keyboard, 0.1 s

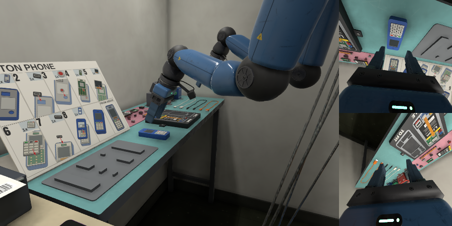R 162 123 992, -30 91 30, -89 -15 -44, 58. L -55 205 743, -39 91 15, -36 0 -93, 56. Base. Camera 284, 0 25 97, 100 -1 0

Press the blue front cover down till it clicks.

L> d6 r14 s9 z33
